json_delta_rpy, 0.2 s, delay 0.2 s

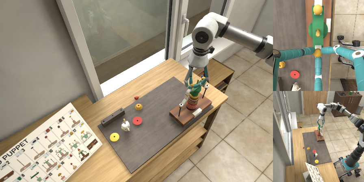R 519 -410 270, 0 0 -100, -82 58 0, 13, tips 0 -14 198, 11 6 198, -11 6 198. Base. Camera 232 157 950, 51 -40 -76, -68 -73 -7

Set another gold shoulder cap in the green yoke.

{"arm": {"position": {"x": 0.4, "y": -0.1, "z": -0.9}, "grip": 0.00}}
